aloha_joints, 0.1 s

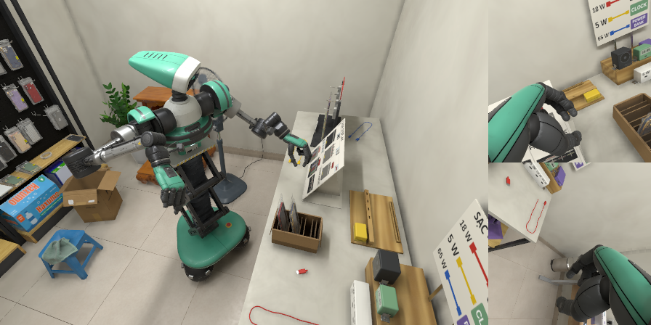R joints 109 73 -82 114 64 -86 18, 496 -353 1217, 10 -45 -89, 98 20 1, 19, tips 15 23 124, 15 71 126, 6 43 74, -10 40 66, -21 39 59. L joints 45 30 -25 110 14 -90 60, 595 203 1124, 37 -18 -91, -84 -47 -25, 22, tips 15 -28 125, 23 -65 125, 6 -66 125, -10 -40 66, -21 -39 60. Torso joints 323. Base. Camera 1065 -526 1828, -58 51 -63, 68 73 -5
[0.789, 0.528, -0.429, 1.916, 0.249, -1.563, 1.054, 0.23, 0.015, -0.028, 0.125, 0.023, -0.065, 0.125, 0.006, -0.066, 0.125, -0.010, -0.040, 0.066, -0.021, -0.039, 0.060, 1.894, 1.268, -1.425, 1.988, 1.121, -1.500, 0.307, 0.20, 0.015, 0.023, 0.124, 0.015, 0.071, 0.126, 0.006, 0.043, 0.074, -0.010, 0.040, 0.066, -0.021, 0.039, 0.059, 0.323, 0.000, 0.000, 0.000]

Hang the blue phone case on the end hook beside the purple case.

[0.869, 0.404, -0.541, 1.800, 0.141, -1.550, 1.107, 0.23, 0.015, -0.028, 0.125, 0.023, -0.065, 0.125, 0.006, -0.066, 0.125, -0.010, -0.041, 0.066, -0.022, -0.039, 0.059, 1.894, 1.269, -1.425, 1.987, 1.122, -1.499, 0.306, 0.20, 0.015, 0.023, 0.124, 0.015, 0.071, 0.126, 0.006, 0.044, 0.074, -0.010, 0.041, 0.065, -0.021, 0.039, 0.059, 0.323, 0.000, 0.000, 0.000]
